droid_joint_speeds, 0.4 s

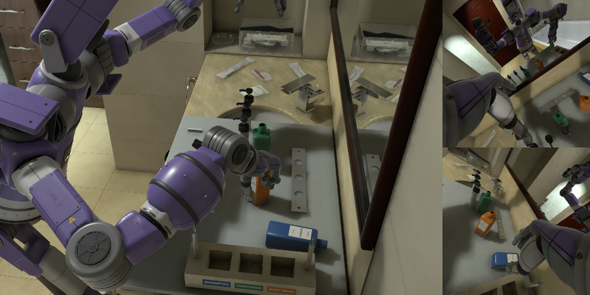R joints 99 44 -61 106 77 -68 2, 541 -81 229, 7 3 -100, 59 81 7, 44, tips 15 19 125, 25 77 127, 7 78 127, -10 40 65. L joints 124 56 -38 92 73 -115 24, 493 343 486, 0 0 -100, -100 0 0, 96, tips 15 12 123, 21 -106 124, 4 -106 125, -13 -107 122. Torso joints 413. Base. Camera 570 -843 921, -12 79 -60, 99 15 0

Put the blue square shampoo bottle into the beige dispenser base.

[0.05, -0.47, -0.02, -0.95, 0.48, -0.14, -1.28, 0.28, 0.000, -0.007, 0.001, -0.003, 0.006, 0.001, 0.000, 0.000, 0.000, 0.000, 0.000, 0.000, 0.00, 0.00, 0.00, 0.00, 0.00, 0.00, 0.00, 0.00, 0.000, 0.000, 0.000, 0.000, 0.000, 0.000, 0.000, 0.000, 0.000, 0.000, 0.000, 0.000, 0.000, 0.000, 0.000, 0.000]
